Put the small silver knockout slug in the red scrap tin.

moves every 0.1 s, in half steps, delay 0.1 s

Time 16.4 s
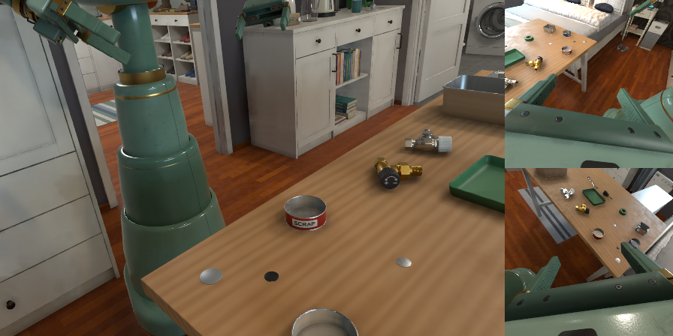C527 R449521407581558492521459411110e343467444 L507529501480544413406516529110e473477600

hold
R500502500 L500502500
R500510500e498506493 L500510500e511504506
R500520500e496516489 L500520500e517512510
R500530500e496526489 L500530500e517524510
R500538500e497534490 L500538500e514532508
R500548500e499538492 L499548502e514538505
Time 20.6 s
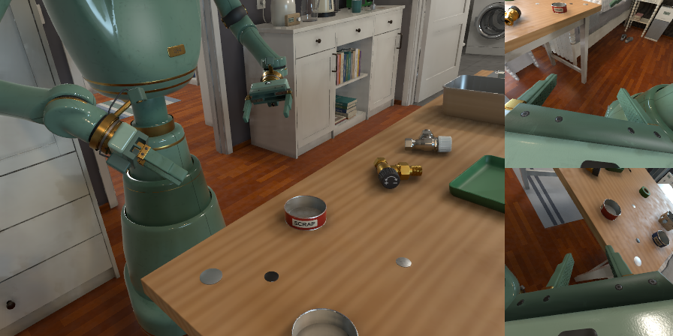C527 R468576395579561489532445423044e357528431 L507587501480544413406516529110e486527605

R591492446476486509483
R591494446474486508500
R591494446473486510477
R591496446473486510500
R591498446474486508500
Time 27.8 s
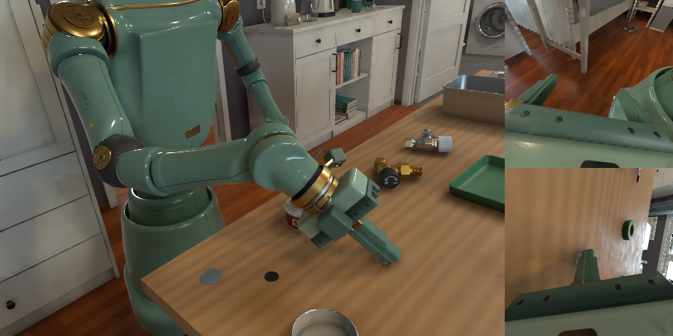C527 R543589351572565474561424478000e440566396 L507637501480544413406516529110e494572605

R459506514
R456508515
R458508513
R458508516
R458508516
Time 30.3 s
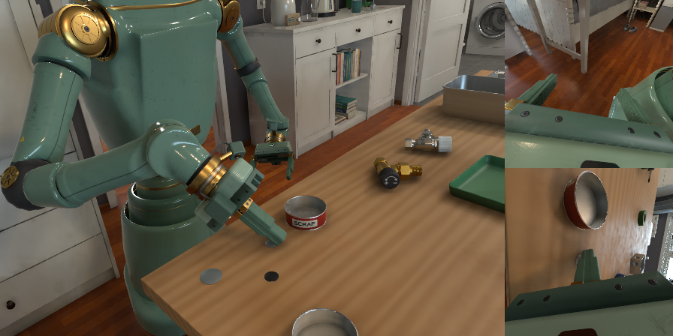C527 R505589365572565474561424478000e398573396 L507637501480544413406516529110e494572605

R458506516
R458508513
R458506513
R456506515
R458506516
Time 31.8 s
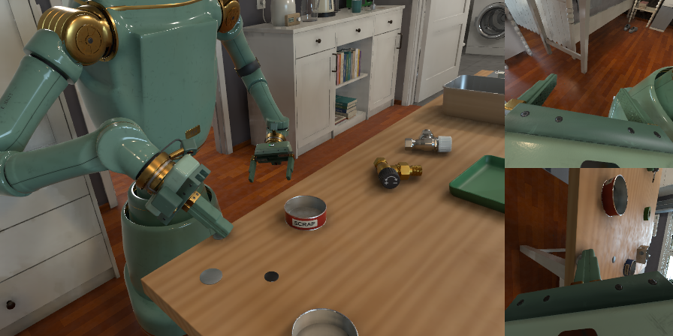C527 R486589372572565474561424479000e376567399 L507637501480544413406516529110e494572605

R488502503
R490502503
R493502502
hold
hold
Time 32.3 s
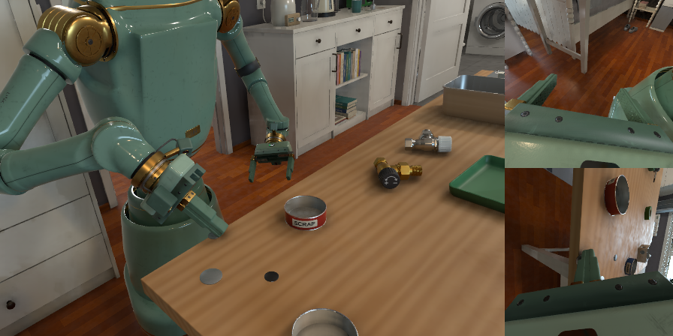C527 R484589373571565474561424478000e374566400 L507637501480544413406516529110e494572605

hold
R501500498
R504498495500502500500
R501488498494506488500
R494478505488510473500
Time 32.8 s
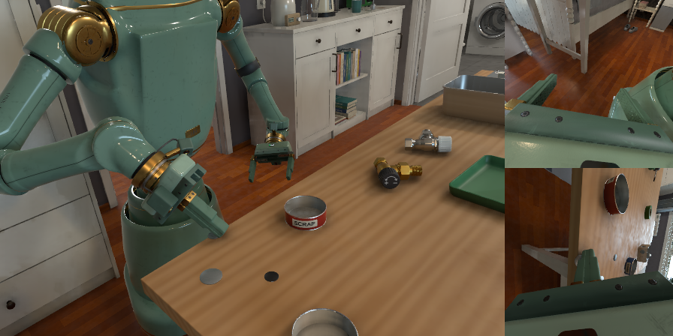C527 R484589373572565473561424478000e374566400 L507637501480545413406516529110e494572605

R483476512484512465500
R479482514482512467500
R475490516482514467500
R474500518482514464516
R475510516482514464500
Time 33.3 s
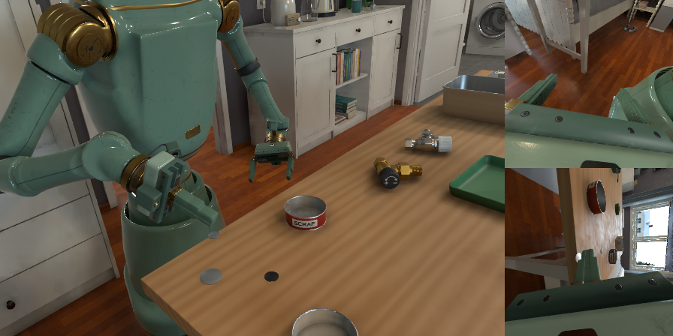C527 R480584376583537459534407485000e367577420 L507637501480545413406516529110e494572605

R480520513481514466511
R488526506482514467500
R495528504484512468500
R498520503490508480500
hold
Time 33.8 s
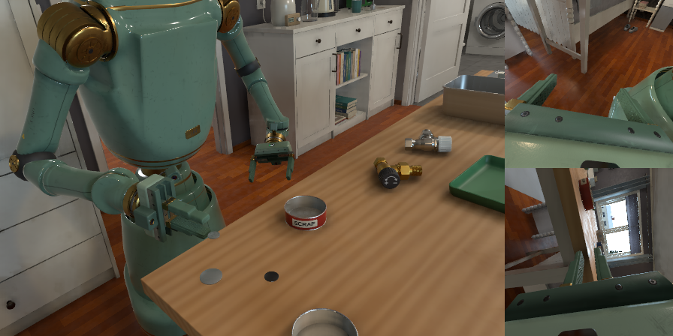C527 R476590379584505447505400497021e369585447 L507637501480545413406516529110e494572605

hold
hold
R510500490500500500496
R519500484
R518500486
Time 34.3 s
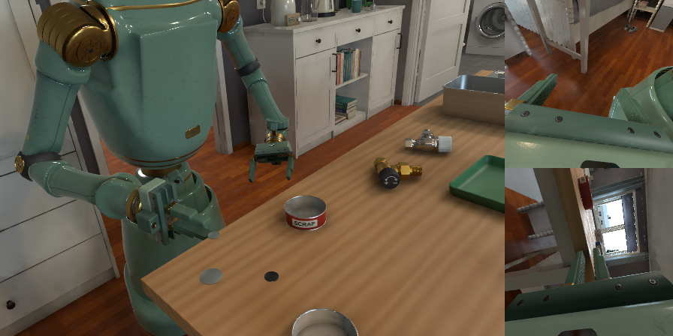C527 R478591377584504446503400498017e370586449 L507637501480544413406516529110e494572605

R509500492
R502498497
hold
R500498500500500500484
hold
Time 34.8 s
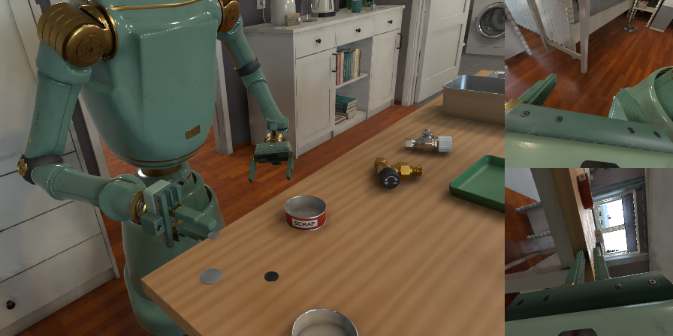C527 R479591376584504446503400498017e373587447 L507637501480544413406516529110e494572605

hold
hold
hold
R500488500
R501474498502500501500
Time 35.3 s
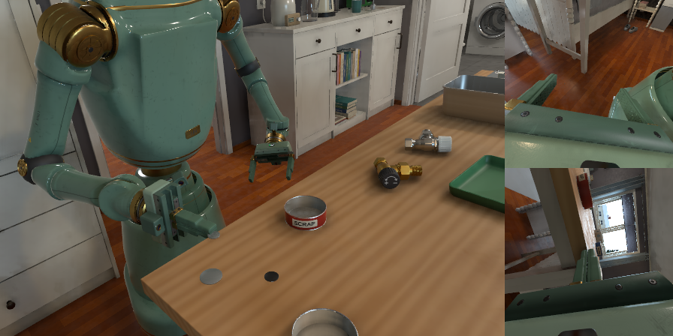C527 R479590376584504446503400498000e373587447 L507637501480544413406516529110e494572605

R515456486508498513500
R526444475513496522500
R520460480511496518500e511494436
Re501494468
hold
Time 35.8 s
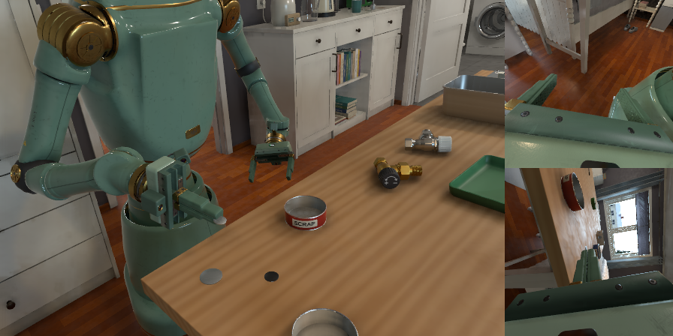C527 R483581372584517448515402491000e375587436 L507637501480544413406516529110e494572605

hold
R522490504506498512500
R542480511513498522500
R555474514517496528500
R556478515517494530500
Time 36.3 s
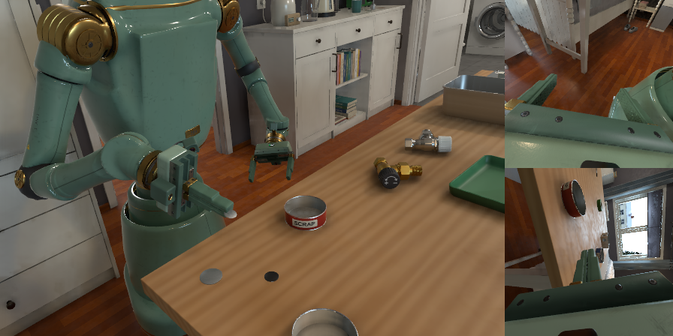C527 R488578374582529450525404485000e380588431 L507637501480545413406516529110e494572605

R556482515518494533500
R555486516519496532500
R558490516519496532500
R558496516518496533500
R558502516518494533500
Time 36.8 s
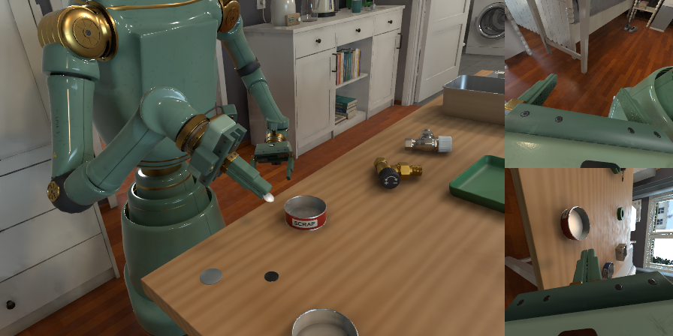C527 R504574377571557460550418472000e405588414 L507637501480545413406516529110e494572605

R556504515517494530500
R552508514512496521500
R545510514506498512500
R526506509
R509502502502500501500
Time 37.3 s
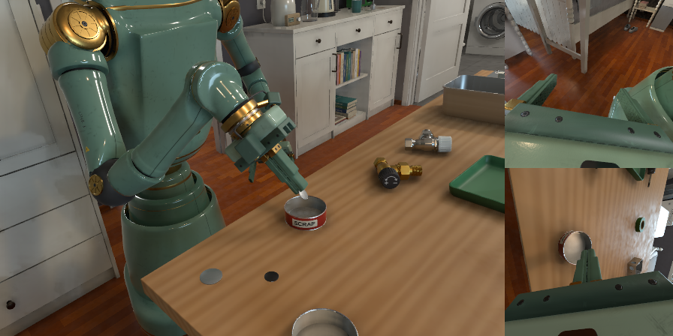C527 R517576381559574469566433466000e429582410 L507637501480545413406516529110e494572605

R500500500
hold
R500502500
R502524497
R505546494
R508552493
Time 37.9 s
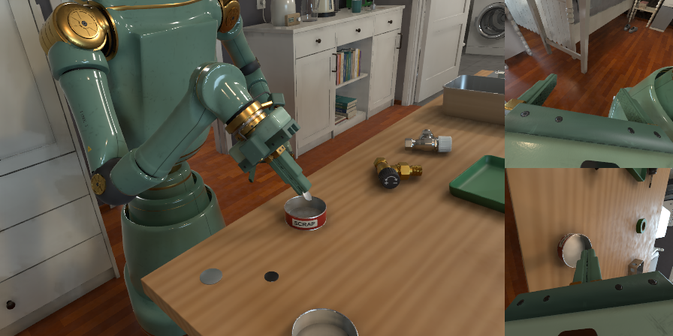C527 R518578380559574469566433465000e430582410 L507637501480544413406516529110e494572605

R506542495e482504501
R503524500
hold
hold
hold
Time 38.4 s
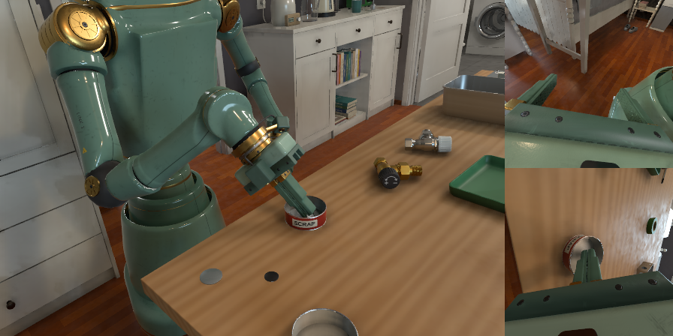C527 R519587379559574469566433466000e426584411 L507637501480544413406516529110e494572605

hold
hold
hold
R498498499
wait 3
R499498502500500500513
hold
hold
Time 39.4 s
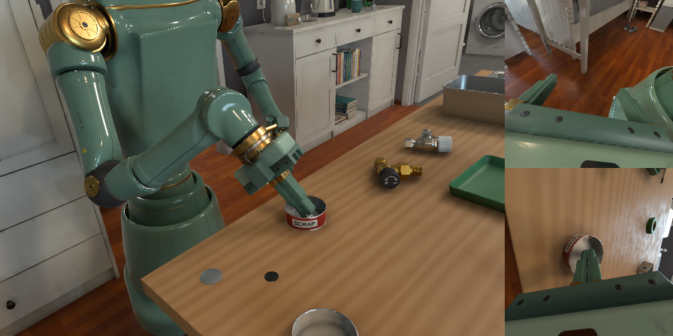C527 R519587379559574469566433466005e426584411 L507637501480544413406516529110e494572605

R500500500
R496490502
R488476506
R476456512500500500506
R464440518
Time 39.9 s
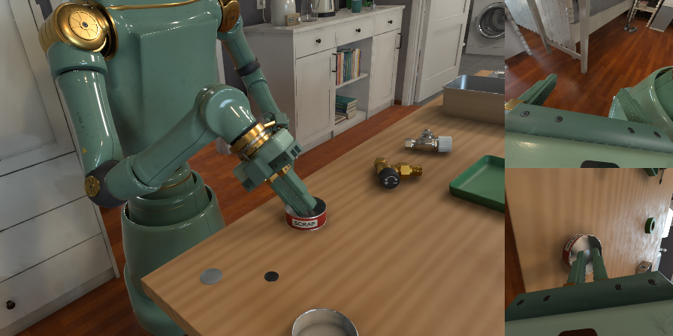C527 R518585380559574469566433466013e426584411 L507637501480544413406516529110e494572605

R458430523500500500522
R451426526
R451428526499500502537
R455436524
R468454516
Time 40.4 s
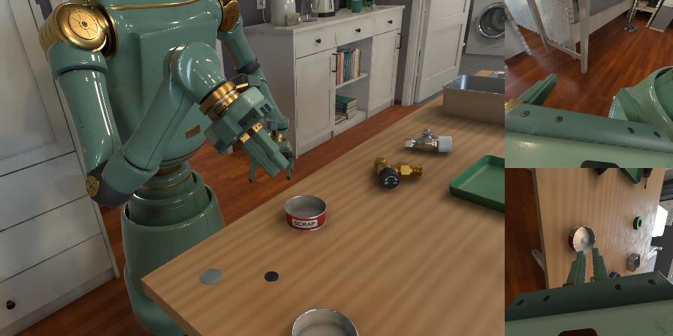C527 R507568386560574469566433466028e428583410 L507637501480544413406516529110e494572605

R482478507
hold
hold
hold
hold
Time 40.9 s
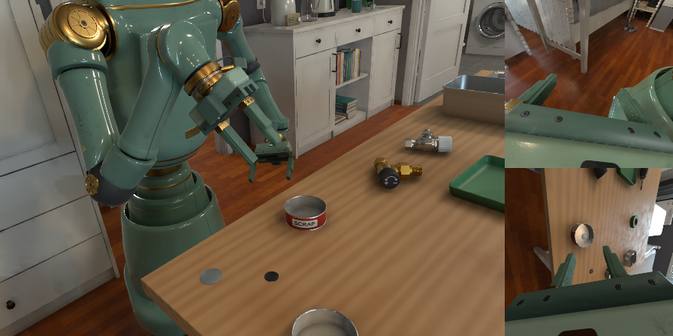C527 R502562388559574469566433466050e429581408 L507637501480544413406516529110e494572605

hold
hold
hold
hold
hold
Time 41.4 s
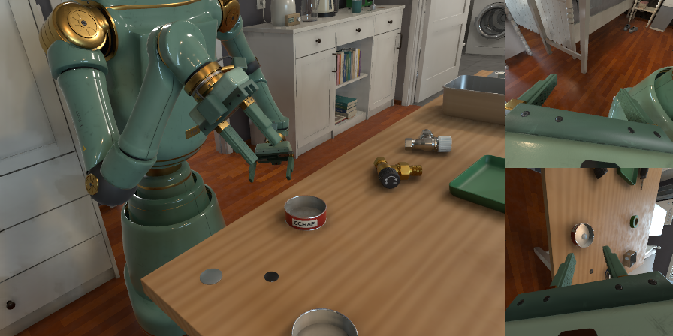C527 R502562388559574469566433466050e429581408 L507637501480544413406516529110e494572605

done
